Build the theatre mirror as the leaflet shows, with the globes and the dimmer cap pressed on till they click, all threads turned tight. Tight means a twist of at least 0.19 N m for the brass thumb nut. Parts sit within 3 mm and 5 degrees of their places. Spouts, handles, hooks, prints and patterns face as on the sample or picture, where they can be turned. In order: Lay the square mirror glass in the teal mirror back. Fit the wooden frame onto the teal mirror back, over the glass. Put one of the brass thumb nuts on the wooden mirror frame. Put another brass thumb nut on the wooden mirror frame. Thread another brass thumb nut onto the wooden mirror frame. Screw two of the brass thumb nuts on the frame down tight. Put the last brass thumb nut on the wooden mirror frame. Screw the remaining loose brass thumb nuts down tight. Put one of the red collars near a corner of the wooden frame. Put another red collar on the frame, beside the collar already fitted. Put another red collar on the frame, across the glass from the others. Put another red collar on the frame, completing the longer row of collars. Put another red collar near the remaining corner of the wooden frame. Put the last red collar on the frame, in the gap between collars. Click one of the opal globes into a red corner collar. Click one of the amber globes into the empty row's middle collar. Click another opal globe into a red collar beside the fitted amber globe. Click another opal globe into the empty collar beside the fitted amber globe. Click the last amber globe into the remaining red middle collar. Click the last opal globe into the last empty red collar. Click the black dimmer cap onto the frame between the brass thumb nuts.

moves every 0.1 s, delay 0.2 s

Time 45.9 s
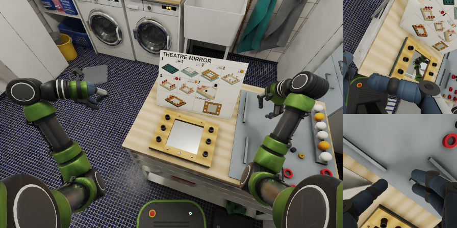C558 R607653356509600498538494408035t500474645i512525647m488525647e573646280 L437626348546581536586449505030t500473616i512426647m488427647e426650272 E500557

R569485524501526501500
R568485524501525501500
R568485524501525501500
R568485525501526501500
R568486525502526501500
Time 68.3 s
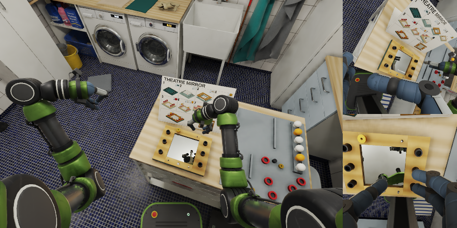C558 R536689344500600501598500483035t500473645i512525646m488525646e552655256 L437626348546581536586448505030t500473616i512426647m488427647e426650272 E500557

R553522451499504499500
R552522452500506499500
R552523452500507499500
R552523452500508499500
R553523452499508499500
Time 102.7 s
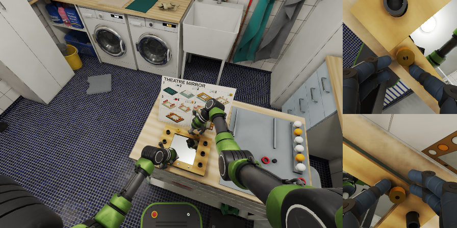C558 R534729364500600500592500539024t500479645i512520647m488520647e552644289 L494729318500600500590500544024t500521646i512480647m488479646e438655236 E500557

R507500465t500499500 L491499532
R513500476 L486499521
R515501489 L484499509m500506499
R513500509i500492498 L487500489m500509499
R509499525 L491500474m500507499
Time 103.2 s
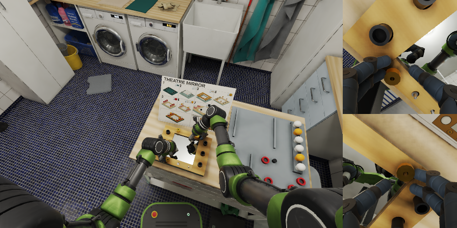C558 R536729354500600500592500539028t500479645i512526648m488521647e552649278 L492729328500600500590500544028t500522646i512479647m488474647e441655243 E500557

R500499532i500499499 L501500466m500502500
R491499531 L510499467m500499500
R486498523i500501500 L515501476t500496499
R485499508t500507499 L515501491t500494498
R487499488 L512499511t500497499
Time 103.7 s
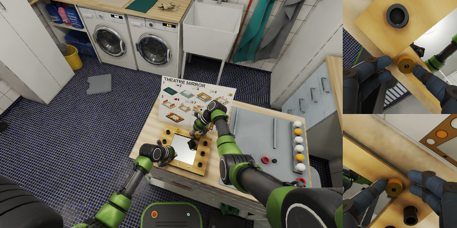C558 R536729364500600500592500539028t500476646i512520646m488520647e552644290 L492729318500600500590500544027t500524646i512480647m488480646e437655235 E500557

R492499473t500501500 L507499525t500499500
R500499465 L498499532
R507500465t500499500 L491499532
R513500476 L486499521
R515501489i500494499 L485499509m500506499
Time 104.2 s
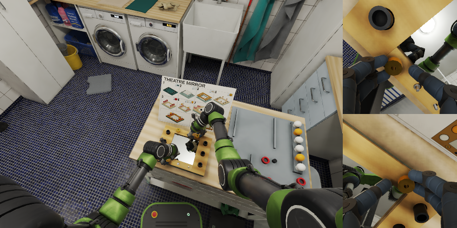C558 R534729357500600501592500539029t500479645i512526647m488523647e551648280 L493729325500600499590500544028t500521645i512478647m488474647e440655242 E500557

R513501509i500491499 L487500489m500509499
R509500525i500494499 L492500474m500507499
R500499532i500498500 L501500466m500502500
R492498531i500501500 L510499467m500499500
R487498523 L514501476
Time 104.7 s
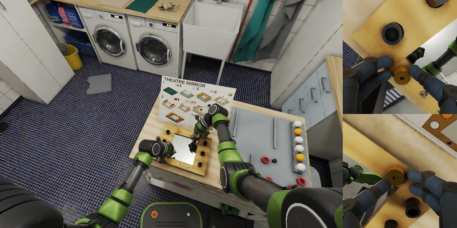C558 R538730359500600499592501539029t500474646i512519646m488520647e553647284 L490729323500600501590499544027t500525646i512480647m488481646e439655237 E500557

R485499508t500507499 L515501490t500494499
R486500488t500504499 L512499511t500497499
R491499473t500501500 L507499525t500499500
R500499465 L498499532t500501500
R508500465t500499500 L491499532t500501500
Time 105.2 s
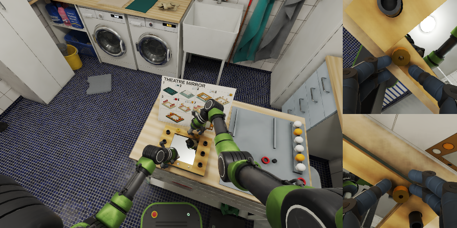C558 R533729362500600500592500539025t500479645i512520647m488523647e551645286 L495729320500600500590500544025t500521645i512477647m488480647e439655238 E500557

R513500476 L486499521
R515501489i500494499 L485499509m500506499
R513500509i500492498 L487500489m500509498
R509499525i500494499 L492500474m500507499
R500499532i500498500 L501500466m500502500
